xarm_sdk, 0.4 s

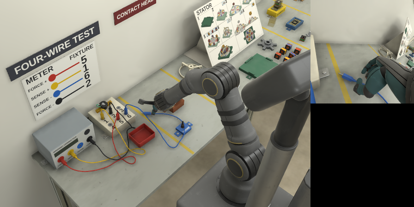R 531 -74 30, 25 15 -96, 50 -86 -1, 8, tips 15 25 90, 15 54 91, 5 36 62. Base. Camera -186 640 1130, 49 -49 -72, -71 -70 -1
arm.set_servo_cartesian([531.2, -73.8, 30.4, -179.6, -17.0, 30.1])
arm.set_gripper_position(82)
arm.move_thumb(14.7, 24.7, 90.1)
arm.move_index(14.7, 53.9, 91.2)
arm.move_middle(5.5, 36.2, 62.2)
base.move(0.0, 0.0, 0.0)

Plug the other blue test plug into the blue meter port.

arm.set_servo_cartesian([532.4, -72.1, 21.1, -179.8, -17.1, 30.2])
arm.set_gripper_position(84)
arm.move_thumb(14.8, 24.8, 90.1)
arm.move_index(14.7, 54.1, 91.3)
arm.move_middle(5.5, 36.3, 62.6)
